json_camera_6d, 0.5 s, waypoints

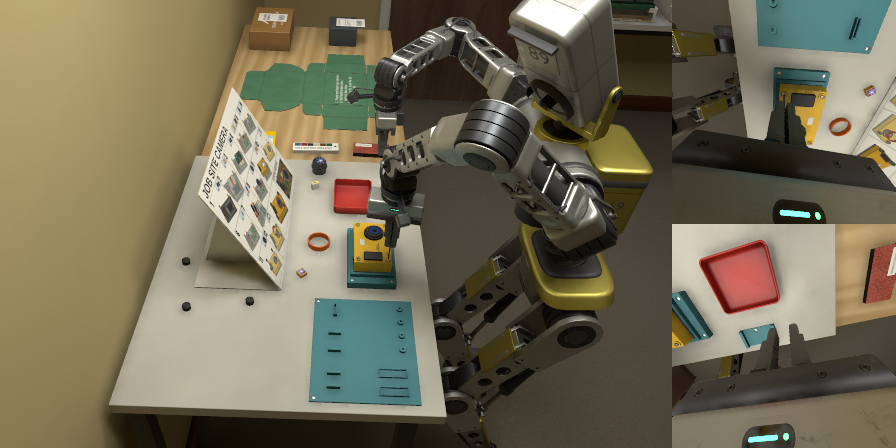R 118 -196 1454, -4 75 66, 2 -66 75, 16. L 117 35 1206, -4 74 67, -98 -15 11, 2. Base. Camera 942, 4 -74 -67
{"right": {"position": [0.118, -0.196, 1.454], "rotation": [-0.999, -0.045, -0.009, 0.024, -0.664, 0.748], "gripper": 0.016}, "left": {"position": [0.117, 0.035, 1.206], "rotation": [-0.181, 0.655, -0.734, -0.983, -0.148, 0.110], "gripper": 0.002}, "base": [0.000, 0.000, 0.000]}

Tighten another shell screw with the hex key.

{"right": {"position": [0.118, -0.196, 1.454], "rotation": [-0.999, -0.045, -0.009, 0.024, -0.664, 0.748], "gripper": 0.016}, "left": {"position": [0.117, 0.039, 1.209], "rotation": [-0.239, 0.641, -0.729, -0.970, -0.184, 0.155], "gripper": 0.000}, "base": [0.000, 0.000, 0.000]}
